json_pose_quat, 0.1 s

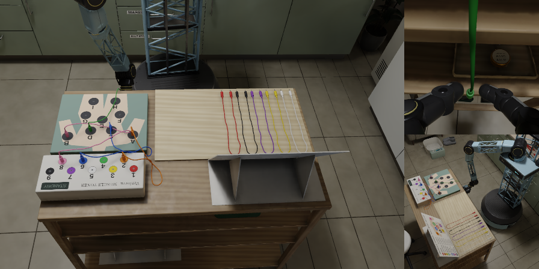R 522 -314 511, 71 -8 -70, -13 -99 -2, 20, tips 0 -23 176, 30 122 159, 0 20 178, -30 124 157. Base. Camera 1691 -246 1970, -58 16 -80, 19 98 6
{"arm": {"position": [0.522, -0.314, 0.511], "rotation": [0.017, 0.919, -0.065, 0.388], "gripper": 0.020, "thumb": [0.000, -0.023, 0.176], "index": [0.030, 0.122, 0.159], "middle": [0.000, 0.020, 0.178], "ring": [-0.030, 0.124, 0.157]}, "base": [0.000, 0.000, 0.000]}

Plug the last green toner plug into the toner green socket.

{"arm": {"position": [0.524, -0.315, 0.509], "rotation": [0.018, 0.920, -0.065, 0.387], "index": [0.030, 0.126, 0.156], "ring": [-0.030, 0.125, 0.157]}}
